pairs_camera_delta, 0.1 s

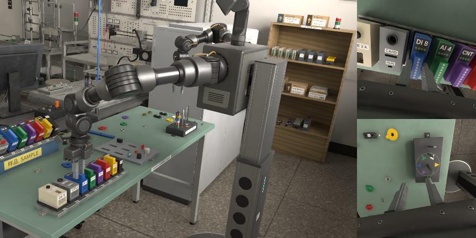R -4 -167 2170, -9 95 31, 96 17 -24, 39. L -386 213 1388, -9 95 31, 46 -24 86, 21. Base. Camera 761, 9 -95 -31

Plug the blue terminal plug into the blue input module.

R: position x=+0 y=+0 z=+1 | L: position x=+0 y=+0 z=+0 rotation rx=+0.0 ry=+0.0 rz=-0.1 grip=+9 | base forward=+0 left=+0 turn_left=+0.0
